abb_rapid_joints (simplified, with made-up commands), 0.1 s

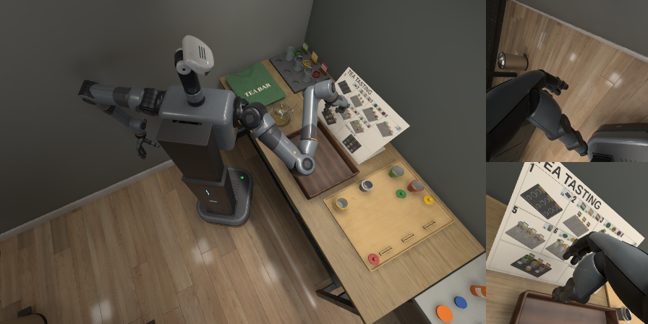R joints -41 50 41 132 32 -92 67, 294 -607 1025, -2 -1 -100, 33 -95 0, 57, tips 17 10 124, 27 83 125, 6 84 124, -13 40 66. L joints 16 95 -94 94 -94 34 -64, 97 473 683, -15 -50 -85, 44 -80 40, 96, tips 17 13 122, 29 -106 123, 6 -107 125, -18 -107 121. Torso joints 691. Base. Camera -492 -292 2000, 40 10 -91, 15 -99 -4
T_ROB_R: MoveAbsJ [-40.9,50.4,40.7,131.5,31.9,-92.4,66.9], v10, fine, tool0;
T_ROB_R: g_MoveTo 57.5;
T_ROB_R: Set_thumb [16.6,9.7,123.7];
T_ROB_R: Set_index [26.9,83.5,124.8];
T_ROB_R: Set_middle [5.6,83.8,124.4];
T_ROB_R: Set_ring [-13.1,40.3,66.2];
T_ROB_L: MoveAbsJ [15.7,94.5,-93.9,94.4,-94.2,34.3,-64.2], v10, fine, tool0;
T_ROB_L: g_MoveTo 96.0;
T_ROB_L: Set_thumb [16.9,12.6,122.0];
T_ROB_L: Set_index [29.1,-106.0,123.5];
T_ROB_L: Set_middle [5.6,-106.9,124.6];
T_ROB_L: Set_ring [-18.0,-107.0,121.0];
Set_torso [691.1];
Set_base [0.0,0.0,0.0];

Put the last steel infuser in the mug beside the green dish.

T_ROB_R: MoveAbsJ [-46.0,44.8,45.4,131.2,31.1,-90.5,65.4], v400, fine, tool0;
T_ROB_R: g_MoveTo 57.4;
T_ROB_R: Set_thumb [16.7,9.3,123.7];
T_ROB_R: Set_index [27.0,83.3,124.8];
T_ROB_R: Set_middle [5.6,84.4,124.9];
T_ROB_R: Set_ring [-13.3,40.4,66.1];
T_ROB_L: MoveAbsJ [15.7,94.5,-93.9,94.3,-94.2,34.3,-64.2], v10, fine, tool0;
